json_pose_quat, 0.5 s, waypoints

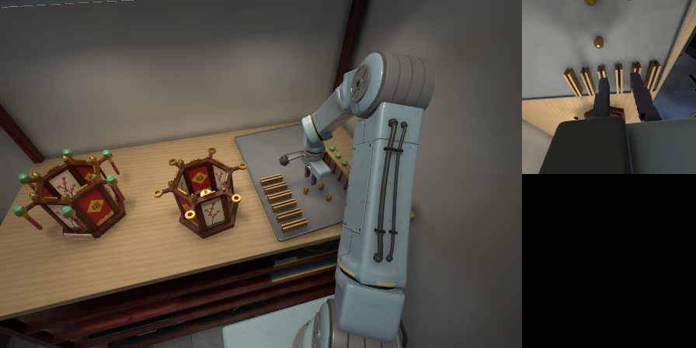R 549 -142 131, 0 0 -100, -98 -18 0, 28. Base. Camera 18 164 748, 67 -18 -72, -25 -97 0
{"arm": {"position": [0.549, -0.142, 0.131], "rotation": [0.002, -0.768, 0.640, 0.001], "gripper": 0.028}, "base": [0.000, 0.000, 0.000]}

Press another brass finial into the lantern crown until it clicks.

{"arm": {"position": [0.525, -0.225, 0.058], "rotation": [0.001, -0.768, 0.641, 0.000]}}
